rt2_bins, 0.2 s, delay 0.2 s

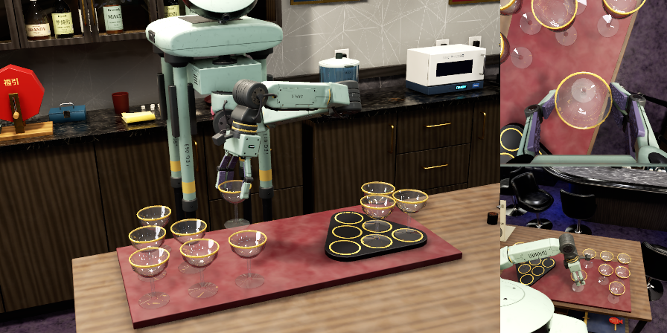R 607 -115 164, 8 -25 -97, -96 -29 0, 82. Base. Camera 1957 -476 714, -90 27 -33, 30 95 -5

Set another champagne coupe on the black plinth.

0 140 162 129 129 128 105 90 128 128 128
